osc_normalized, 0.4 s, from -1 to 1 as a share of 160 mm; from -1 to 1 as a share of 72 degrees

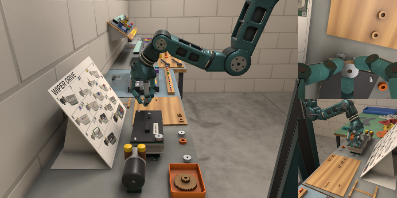R 464 126 972, -1 -1 -100, -99 -12 1, 19, tips 0 -15 151, 17 10 152, -16 9 152. Base. Camera 124 873 1329, 36 -85 -39, -92 -39 -2

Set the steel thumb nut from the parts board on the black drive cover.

[0.052, 0.165, -0.024, -0.001, -0.003, 0.045, 0.95, 0.000, -0.006, -0.001, -0.006, 0.003, -0.005, 0.005, 0.012, -0.001, 0.000, 0.000, 0.000]
